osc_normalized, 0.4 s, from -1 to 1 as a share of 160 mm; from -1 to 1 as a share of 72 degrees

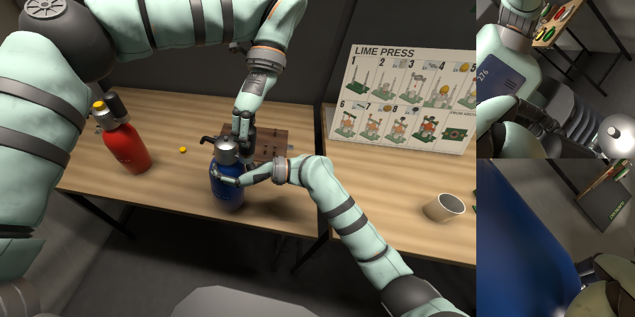R 430 122 174, 49 87 1, -87 49 0, 57, tips 11 3 105, 15 79 105, 2 66 106. L 424 68 282, -7 0 -100, 98 -18 -7, 26, tips 13 -21 104, 19 -58 105, 3 -59 105. Base. Head 12 43. Camera 149 17 558, 60 15 -78, 21 -98 -3

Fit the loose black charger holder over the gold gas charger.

[-0.001, -0.005, 0.001, 0.000, 0.000, 0.000, -0.04, 0.000, 0.000, 0.000, 0.000, 0.000, 0.000, 0.000, 0.000, 0.000, 0.008, -0.021, -0.004, -0.040, 0.021, -0.659, 0.73, 0.000, 0.000, 0.000, 0.000, 0.000, 0.000, 0.002, -0.006, 0.000, 0.000, 0.000, 0.000, 0.000, 0.000]
